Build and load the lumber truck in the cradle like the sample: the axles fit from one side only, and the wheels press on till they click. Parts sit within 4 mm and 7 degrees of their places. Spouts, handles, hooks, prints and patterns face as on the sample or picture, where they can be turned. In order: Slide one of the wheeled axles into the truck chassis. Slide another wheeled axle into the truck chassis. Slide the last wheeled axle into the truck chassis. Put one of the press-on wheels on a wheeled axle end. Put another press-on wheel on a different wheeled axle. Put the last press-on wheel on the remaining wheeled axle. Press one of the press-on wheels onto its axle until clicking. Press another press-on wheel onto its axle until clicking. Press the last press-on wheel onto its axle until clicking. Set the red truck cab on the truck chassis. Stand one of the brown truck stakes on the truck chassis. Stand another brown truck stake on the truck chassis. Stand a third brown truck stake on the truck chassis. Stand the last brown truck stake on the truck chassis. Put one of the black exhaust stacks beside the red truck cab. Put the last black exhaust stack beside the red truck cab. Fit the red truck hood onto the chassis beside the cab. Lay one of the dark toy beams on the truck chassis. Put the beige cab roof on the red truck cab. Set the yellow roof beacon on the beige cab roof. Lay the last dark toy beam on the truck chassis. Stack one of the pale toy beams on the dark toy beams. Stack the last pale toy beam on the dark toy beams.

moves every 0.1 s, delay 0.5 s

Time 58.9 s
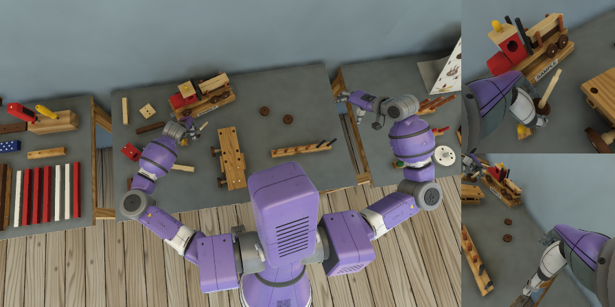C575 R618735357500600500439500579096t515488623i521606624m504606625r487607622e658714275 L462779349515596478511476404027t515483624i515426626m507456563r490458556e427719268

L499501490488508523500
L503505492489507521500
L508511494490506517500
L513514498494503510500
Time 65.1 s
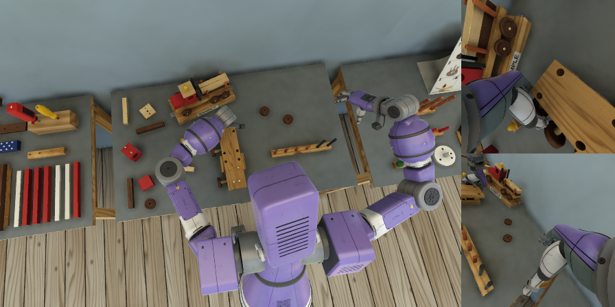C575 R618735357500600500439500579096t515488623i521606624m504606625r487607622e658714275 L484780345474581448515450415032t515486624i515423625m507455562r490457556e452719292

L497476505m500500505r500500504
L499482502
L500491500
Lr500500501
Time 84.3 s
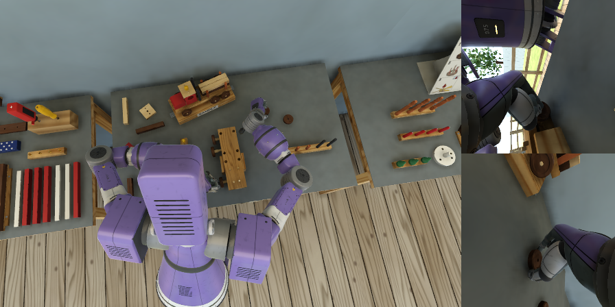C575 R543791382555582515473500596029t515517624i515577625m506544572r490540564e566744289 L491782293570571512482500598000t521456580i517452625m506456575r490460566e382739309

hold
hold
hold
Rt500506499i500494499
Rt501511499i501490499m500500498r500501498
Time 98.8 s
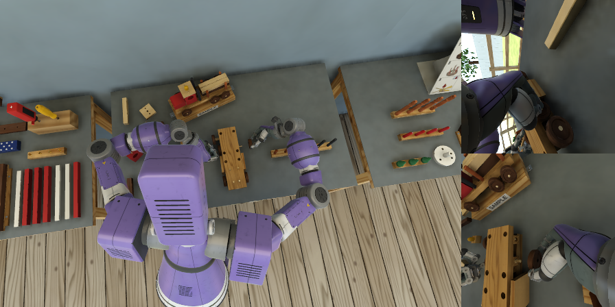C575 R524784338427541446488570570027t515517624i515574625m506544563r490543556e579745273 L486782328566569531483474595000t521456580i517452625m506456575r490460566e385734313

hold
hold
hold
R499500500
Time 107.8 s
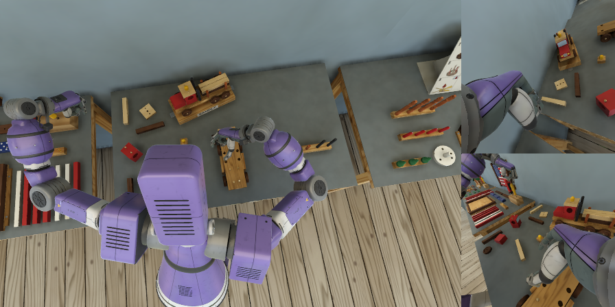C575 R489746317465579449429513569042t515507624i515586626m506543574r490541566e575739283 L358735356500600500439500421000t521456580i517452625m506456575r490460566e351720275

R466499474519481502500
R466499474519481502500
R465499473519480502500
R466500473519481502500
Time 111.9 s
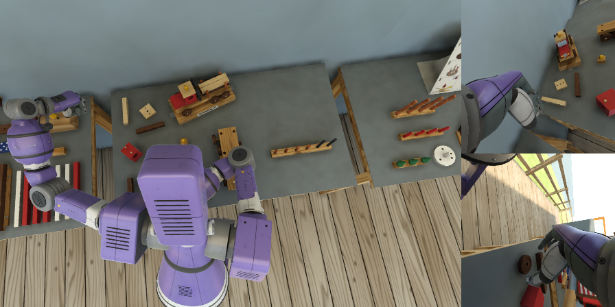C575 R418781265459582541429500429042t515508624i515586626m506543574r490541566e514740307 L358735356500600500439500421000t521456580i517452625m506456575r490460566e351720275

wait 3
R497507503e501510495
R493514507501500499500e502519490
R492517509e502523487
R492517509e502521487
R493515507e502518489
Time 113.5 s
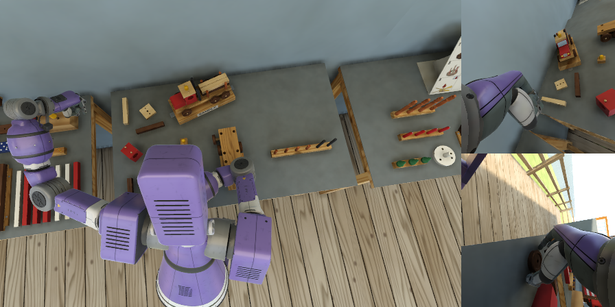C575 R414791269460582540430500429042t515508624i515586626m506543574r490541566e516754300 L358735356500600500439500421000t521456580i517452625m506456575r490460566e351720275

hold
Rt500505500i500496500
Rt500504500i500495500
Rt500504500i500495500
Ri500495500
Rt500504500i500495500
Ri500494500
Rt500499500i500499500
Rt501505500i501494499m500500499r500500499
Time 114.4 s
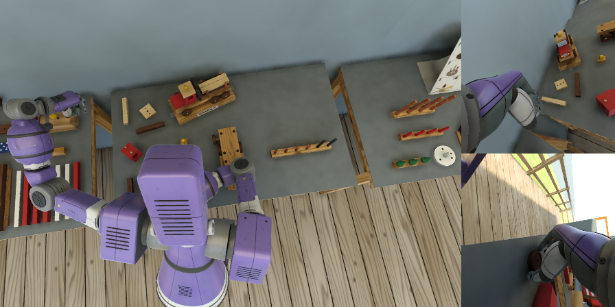C575 R414791269460582540430500429032t515514624i515579626m506543574r490541566e516754300 L358735356500600500439500421000t521456580i517452625m506456575r490460566e351720275

Rt501511499i502489498m500500497r500500497
Rt501515498i502486497
R500494500m500500497r500500497e500504498 L507503499501504501500
R500481500t501516497i501485497m500500497r500500497e499508494 L518507498502510504500
R503468502498502500500m500500497e500513491 L530512496502517507500
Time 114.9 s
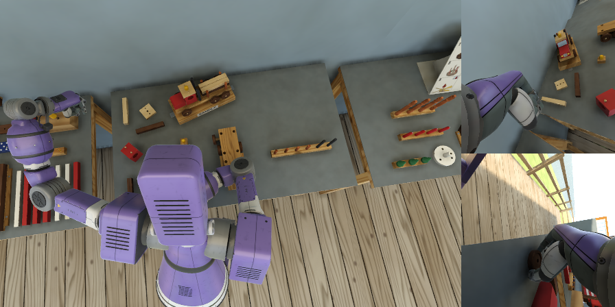C575 R414791269460582540430500429029t515515624i515576626m506543574r490541566e516754300 L358735356500600500439500421000t521456580i517452625m506456575r490460566e351720275

R509458507495505500500m500500497r500500497e502508494 L538514495503522509500
R516453512491509499500e505498502 L543517494504525509500
R520452516489511499500t501515498m500500497r500501497e509480515 L543517494504525509500
R523452518487513499500e516461526 L544518494503525509500
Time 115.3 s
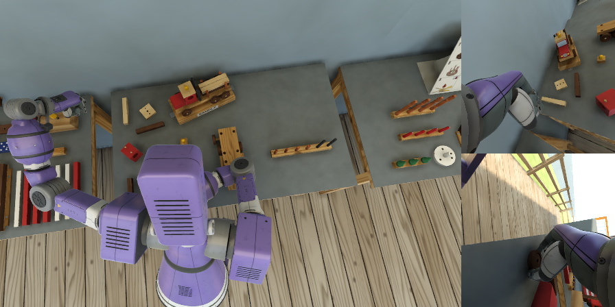C575 R414789269460582540430500429027t515517624i515574625m506543571r490541562e515755299 L360736356499600501436500423000t521456580i517452625m506456575r490460566e352721274

R523452519487514499500m500500497r500501498e519456525 L544517494503525509500
R526454521485515498500e522466516 L544517494504526509500
R528462522484516498500 L541517493505525508500
R531472524483517499500m500501499r500501499 L541517493506525506500
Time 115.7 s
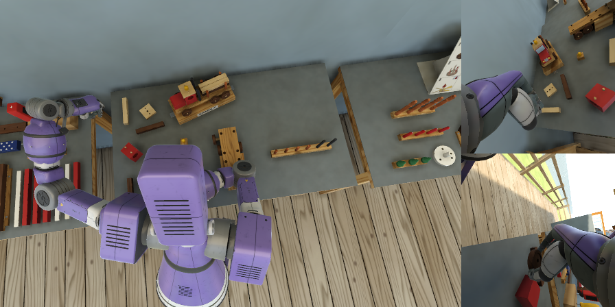C575 R419771273464586536424494436027t515517624i515574625m506543567r490541559e518754300 L376742354487599508415494447000t521456580i517452625m506456575r490460566e353726276

R532484526482518499500 L540516493507526505500
R534494527481519498500 L540516493508526504500
R534499527481519498500 L539517494508526504500
R533501526481518498500 L538517494508526503500
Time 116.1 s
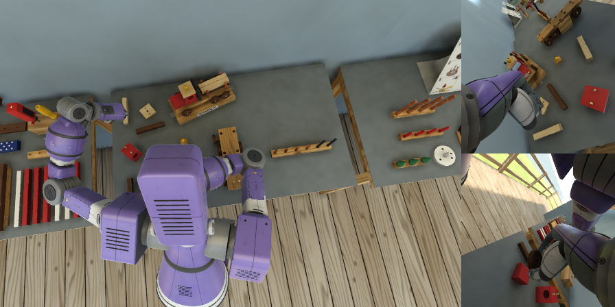C575 R429752281472593524412485455027t515517624i515574625m506543564r490542557e527740307 L394749352479596520404482480000t521456580i517452625m506456575r490460566e356730281

R533501527482518498500e529510484 L537516494508525503500
R533501526482518498500e527509483 L537516494509525503500
R534501526482519498500e527504484 L538517494509526504500
R534500526482519498500 L537516494509525503500
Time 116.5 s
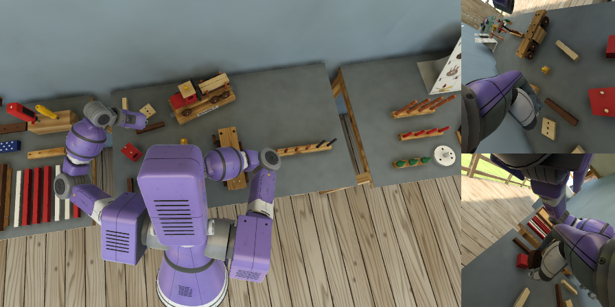C575 R443746291478597505403479485027t515517624i515574625m506544563r490543556e542741304 L411756350482591538404475514000t521456580i517452625m506456575r490460566e361737285

R535501527481519498500 L538517494510525502500
R534501527482518499500 L537516494511525501500
R535501527482518498500 L536517494512524500500
R535501526482518498500 L535516494512524499500
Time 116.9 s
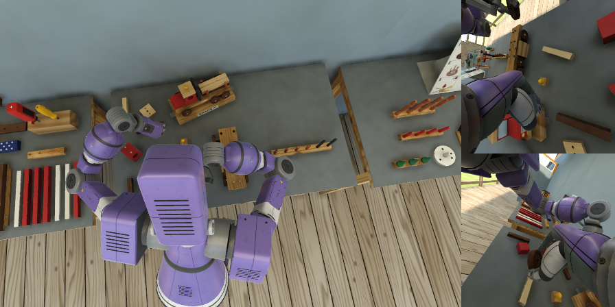C575 R459746302479596482404483520027t515517624i515574625m506544563r490543556e554744297 L429763348496584555420465548000t521456580i517452625m506456575r490460566e367743290

R535501526481519498500t500515497 L535517494513524499500
R534502525482519498500 L535516496513524499500
R535502525482519498500 L535517496513524499500
R535502526482518498500 L534516496512523499500
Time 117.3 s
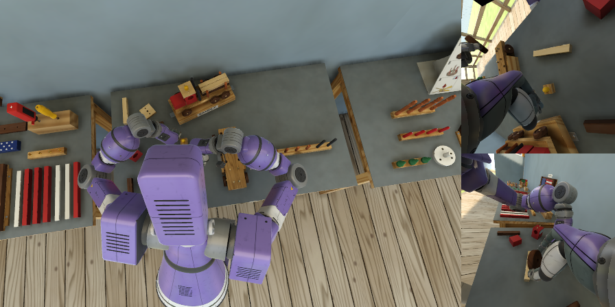C575 R471746312474590465411492545027t515517624i515574625m506544563r490543556e564743291 L444769347513576564439455565000t521456580i517452625m506456575r490460566e374750293

R535502525482518499500 L532515496512522499500
R535502525482519498500 L528513497510519499500
R535504524482518498500 L520510498507514500500
R535511524482518498500 L515505500505508500500
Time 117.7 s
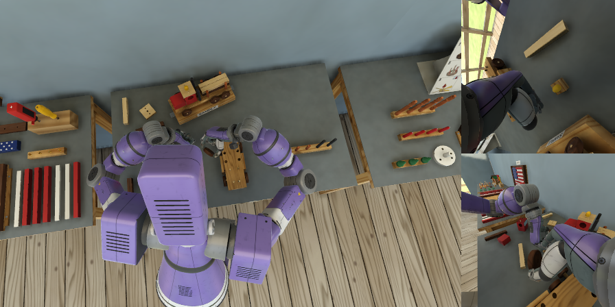C575 R488746324464578449430513570027t515517624i515574625m506544563r490543556e571741286 L462776345541561568467441573000t521456580i517452625m506456575r490460566e380755294

R534523524482518498500 L512502501
R532535521484517498500 L512501501500501500500
R528544518486514499500 L512500502
R524548516488513499500 L512499502
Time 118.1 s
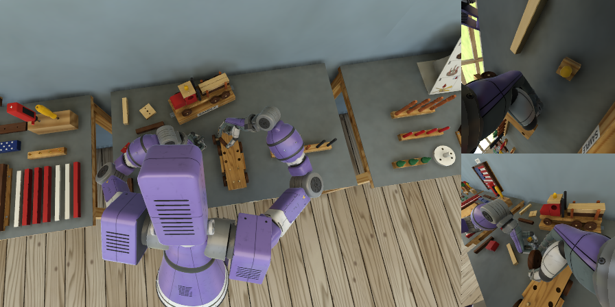C575 R500747333452566442448532579027t515517624i515574625m506544563r490543556e574738285 L473781343558552563484432571000t521456580i517452625m506456575r490460566e385759296

R523551516488513498500 L512500502
R520547514489511498500 L510500501
R515546512489510499500e490507506
R504534508492508499500
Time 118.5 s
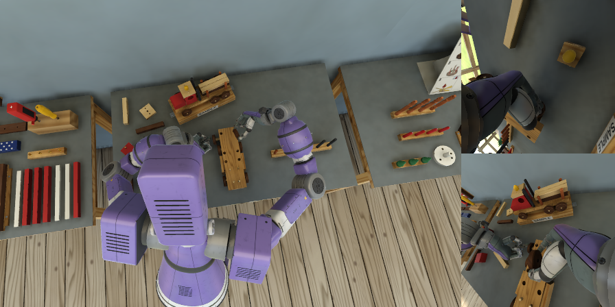C575 R513757342439552441469553579027t515517624i515574625m506544563r490543556e575739283 L479782344561550561488429570000t521456580i517452625m506456575r490460566e389760298

R491518503496505499500
R487505499
R492501499
hold
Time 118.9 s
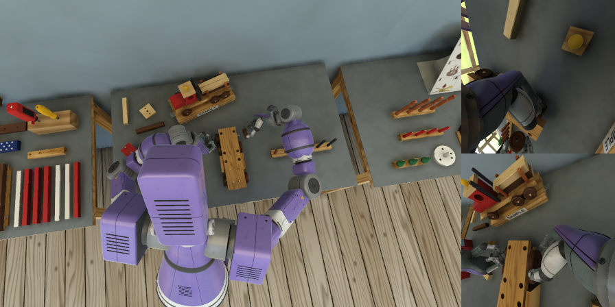C575 R523779349428541444484568571027t515517624i515574625m506544563r490543556e571744284 L483782344561551561488429570000t521456580i517452625m506456575r490460566e393761300

hold
hold
hold
hold
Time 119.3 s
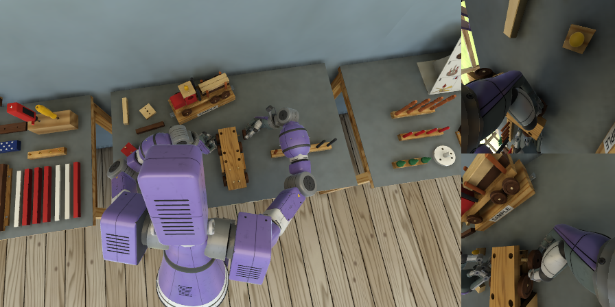C575 R519784350426540446487571569027t514517624i515574625m506544563r490543556e569745285 L483782344561550561488429570000t521456580i517452625m506456575r490460566e393761300

hold
R498500500
R496499500
R495499499500500501500
R495500499
R495500499
R494499499
R494500499
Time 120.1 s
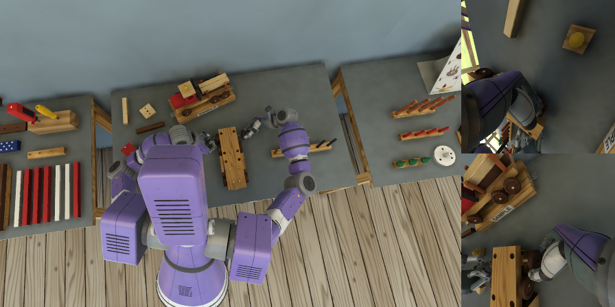C575 R519784350426540446488571569027t514517624i515574625m506544563r490543556e569745285 L483782344561550561488429570000t521456580i517452625m506456575r490460566e393761300

R494500499
R494500499
R494500499
R496500499
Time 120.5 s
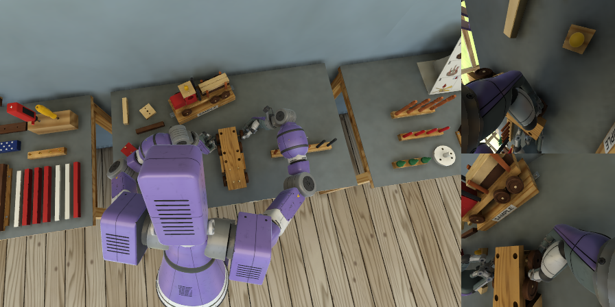C575 R517784350426539446487571569027t514517624i515574625m506544563r490543556e569746285 L483782344561550561488429570000t521456580i517452625m506456575r490460566e393761300

R498500500
hold
hold
hold
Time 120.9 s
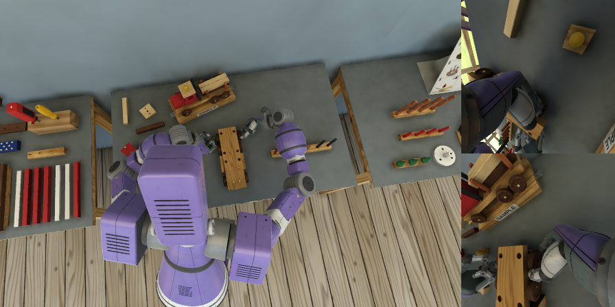C575 R514784349426539446487571569027t514517624i515574625m506544563r490543556e569747284 L483782344561550561488429570000t521456580i517452625m506456575r490460566e393761300

hold
Rt500508499i501493499
R500499500t501500500i500499500
R500499501t500499500i500501500
Rt500498500i500501500
Rt500498500i500502500
Rt500498500i500502500
Rt500495500i500506500m500499504r500499504
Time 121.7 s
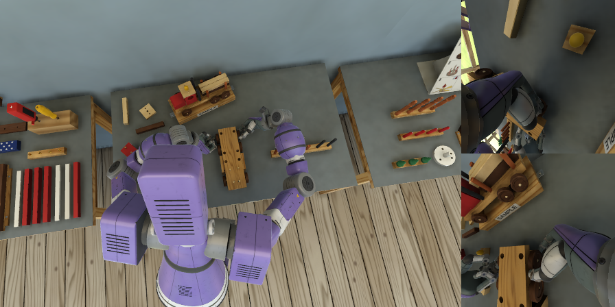C575 R513783349426539446487571569029t514516624i514575625m506544563r490543556e568747285 L483782344561550561488429570000t521456580i517452625m506456575r490460566e393761300

R501499501t501496500m500500506r500498506
R507496505i501504500m500500506r500497507
R515493509m500500506r500499505
R522489514m500500505r500500504
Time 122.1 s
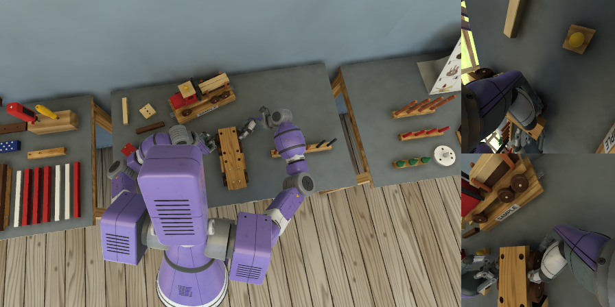C575 R513783349426539446487571569033t514514624i514578625m506544563r490543556e568747285 L483782344561550561488429570000t521456580i517452625m506456575r490460566e393761300

R525484517m500500504
R521474516
R517466512
R511469507t500501500
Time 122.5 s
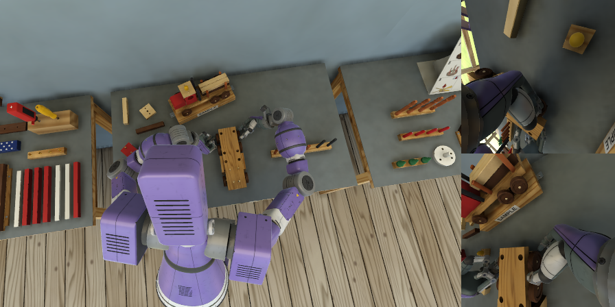C575 R518781352426539446487571569038t515510624i515583625m506544571r490540564e568745286 L483782344561550561488429570000t521456580i517452625m506456575r490460566e393761300

R507477505
R503488502
hold
hold
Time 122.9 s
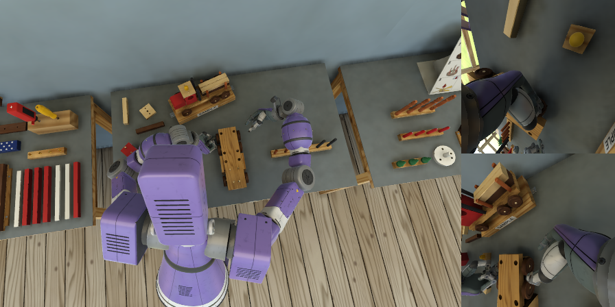C575 R525772358426539446487571569038t515510624i515583625m506544574r490540566e567738292 L483782345561550561488429570000t521456580i517452625m506456575r490460566e393761300

R500500500
hold
hold
hold
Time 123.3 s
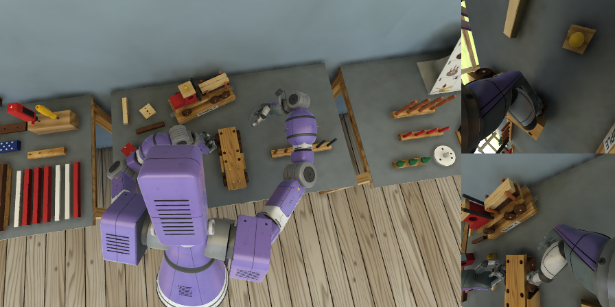C575 R527766359426539446487571569038t515511624i515583625m506544574r490540566e567735293 L483782344561550561488429570000t521456580i517452625m506456575r490460566e393761300

Rt504502501i500504500m500500501
Rt529517499i501516498m499499515r500499507
Rt550540487i506542487m497529545r499508534
Rt548561469i509550477m497582543r495549553
Rt519569456i509539476m499601512r493593531
Rt491555462i506518485m501574485r494593495
Rt484532476i503507493r496556476
Rt494510492i500499501m500506495
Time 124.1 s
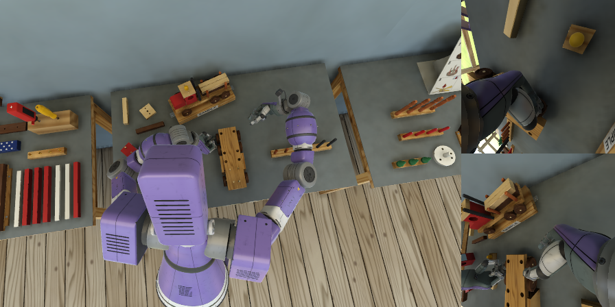C575 R527766359426539446487571569033t546527623i517603622m505546596r489539578e567735293 L483782344561550561488429570000t521456580i517452625m506456575r490460566e393761300

Rt497494505i494478519m499478513r500496504
Rt494479513i491445529m499431515r502455522
Rt482466512i492419522m501405481r506411505
Rt471458502i497435508m503426454r507412464
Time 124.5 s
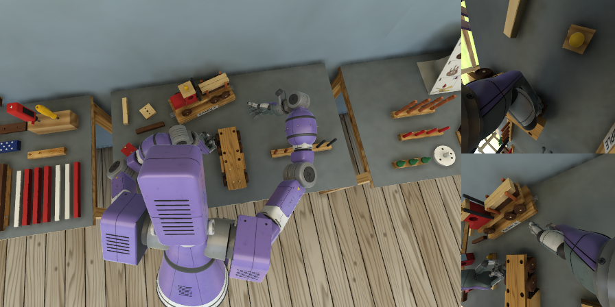C575 R527766359426539446487571569030t562600576i526642599m504647608r483640603e567735293 L483782344561550561488429570000t521456580i517452625m506456575r490460566e393761300

Rt470463493i500467498m502468456r505447449
Rt481477494
Rt490489498m500499493
Rt498498499i500496499r500500494
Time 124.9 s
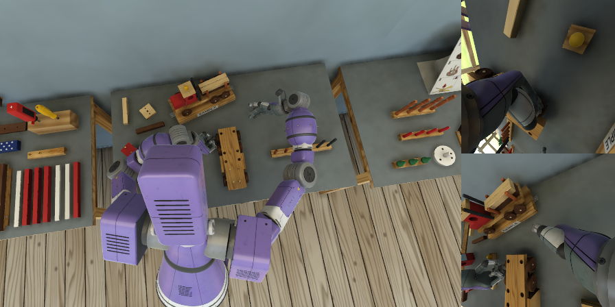C575 R527766359426539446487571569000t547576588i516572629m505559609r487571615e567735293 L483782344561550561488429570000t521456580i517452625m506456575r490460566e393761300

R500501500497503499500t498498499i500496499
R500504499493508499500i501496499
R501506497489513498500t498499499
R501508496485517498500
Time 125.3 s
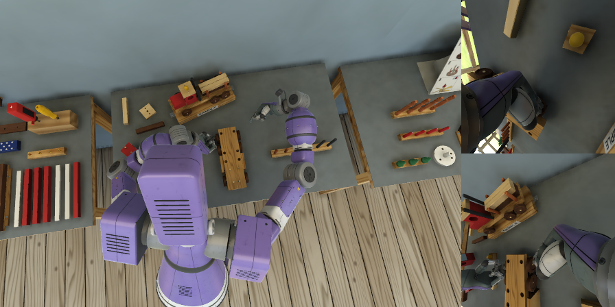C575 R527766359426539446487571569000t523546582i517553626m506544576r490540570e567735293 L483782344561550561488429570000t521456580i517452625m506456575r490460566e393761300

R501508495484519497500e510502489
R501509495483520497500e511502488
R501507496484520497500
R500509495483520497500 L500501500
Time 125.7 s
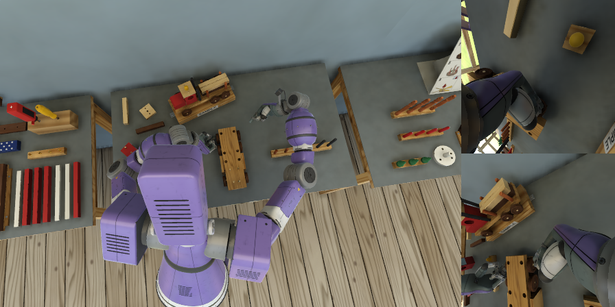C575 R527767358421536450495577563000t521545581i517549625m506544574r490540566e568736292 L483782345561550561488429570000t521456580i517452625m506456575r490460566e393761300

R500507496483520497500
R500508495483520497500
R500507495483520497500
R500507495483520497500
